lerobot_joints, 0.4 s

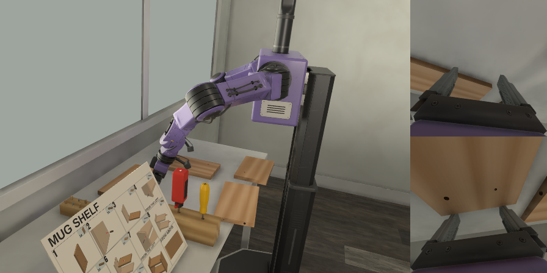R joints 63 26 74 88 14 73 -105, 521 -95 783, 44 -8 -89, 17 98 0, 90. L joints 85 53 52 108 34 55 -113, 467 251 814, 30 2 -95, -7 100 0, 90. Torso joints 846. Base. Camera 124 1380 1458, 13 -93 -34, -98 -17 7
{"right_j1.pos": 63.5, "right_j2.pos": 26.2, "right_j3.pos": 73.8, "right_j4.pos": 87.9, "right_j5.pos": 13.8, "right_j6.pos": 73.3, "right_j7.pos": -104.7, "right_grip.pos": 95, "left_j1.pos": 85.3, "left_j2.pos": 52.7, "left_j3.pos": 51.8, "left_j4.pos": 108.1, "left_j5.pos": 34.1, "left_j6.pos": 54.8, "left_j7.pos": -112.9, "left_grip.pos": 96, "t1.pos": 846.0, "forward.pos": 0.0, "left.pos": 0.0, "turn_left.pos": 0.0}

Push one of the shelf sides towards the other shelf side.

{"right_j1.pos": 62.7, "right_j2.pos": 27.7, "right_j3.pos": 72.0, "right_j4.pos": 95.0, "right_j5.pos": 9.5, "right_j6.pos": 77.8, "right_j7.pos": -101.5, "right_grip.pos": 95, "left_j1.pos": 85.5, "left_j2.pos": 52.8, "left_j3.pos": 51.8, "left_j4.pos": 108.3, "left_j5.pos": 34.1, "left_j6.pos": 54.9, "left_j7.pos": -113.0, "left_grip.pos": 96, "t1.pos": 845.0, "forward.pos": 0.1, "left.pos": 0.0, "turn_left.pos": 0.0}
